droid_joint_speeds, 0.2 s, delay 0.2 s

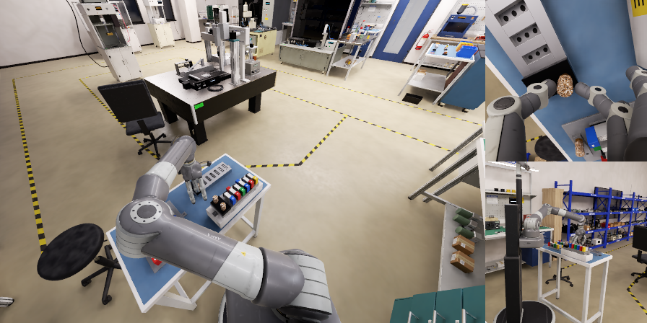R joints -74 70 -73 88 43 89 135, 583 322 78, 0 0 -100, -98 -18 0, 27, tips 0 -27 176, 30 95 176, 0 23 178, -30 96 176. Torso joints 796. Base. Camera 20 145 811, 69 -10 -72, -14 -99 0

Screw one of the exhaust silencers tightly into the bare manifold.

[0.19, -0.35, 0.48, -0.02, -0.34, -0.41, -1.73, 0.82, 0.000, 0.000, 0.000, 0.000, 0.071, -0.042, 0.000, 0.000, 0.000, 0.000, 0.065, -0.042, 0.000, 0.000, 0.000, 0.00]
